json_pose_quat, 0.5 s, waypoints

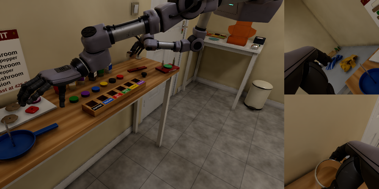R 461 -427 955, 49 -8 -87, -17 -99 0, 69, tips 15 8 124, 25 91 125, 5 92 125, -14 85 122, -36 85 109. L 807 376 1060, 40 27 -88, -76 -44 -48, 96, tips 15 12 123, 26 -105 124, 5 -106 125, -16 -106 122, -40 -102 103. Base. Camera 594 870 1383, -16 -84 -51, -99 14 8
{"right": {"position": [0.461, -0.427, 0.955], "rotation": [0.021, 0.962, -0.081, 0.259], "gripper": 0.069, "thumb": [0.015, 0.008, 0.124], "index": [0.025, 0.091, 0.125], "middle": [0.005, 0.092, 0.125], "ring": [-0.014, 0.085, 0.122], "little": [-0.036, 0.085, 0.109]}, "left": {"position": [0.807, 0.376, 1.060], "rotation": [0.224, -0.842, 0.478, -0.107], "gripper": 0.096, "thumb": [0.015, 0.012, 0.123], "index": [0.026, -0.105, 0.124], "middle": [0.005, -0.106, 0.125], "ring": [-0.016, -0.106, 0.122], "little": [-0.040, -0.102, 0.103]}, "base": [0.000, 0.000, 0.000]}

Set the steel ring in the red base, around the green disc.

{"right": {"position": [0.368, -0.451, 1.003], "rotation": [-0.031, 0.957, 0.124, 0.259], "gripper": 0.054, "thumb": [0.016, 0.028, 0.122], "index": [0.024, 0.080, 0.126], "middle": [0.005, 0.083, 0.125], "ring": [-0.014, 0.083, 0.122], "little": [-0.037, 0.085, 0.109]}, "left": {"position": [0.807, 0.375, 1.060], "rotation": [0.225, -0.842, 0.478, -0.108]}}
